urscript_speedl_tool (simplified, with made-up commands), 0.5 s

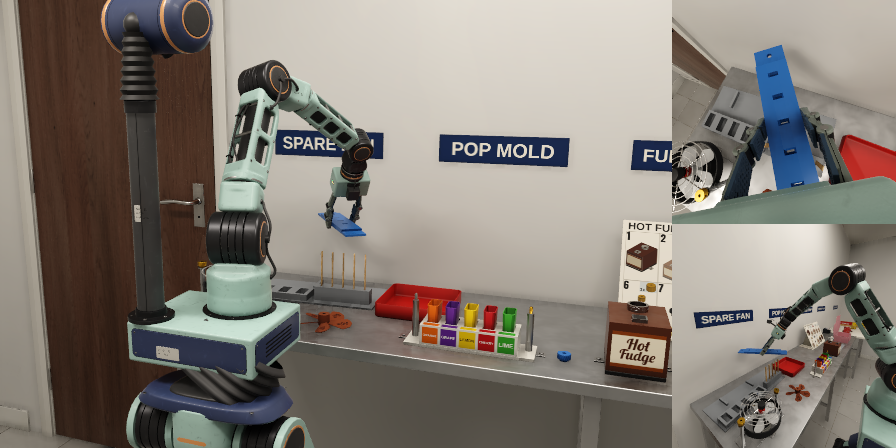R 15 385 1907, -15 81 56, 96 0 27, 57. Base. Camera 615, 0 20 98, 100 0 0

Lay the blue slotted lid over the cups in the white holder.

speedl(in_tool([-0.112, 0.101, -0.065, -0.40, -0.01, 0.58]), a=5)
rq_move(159)
set_base([0.000, 0.000, 0.000])
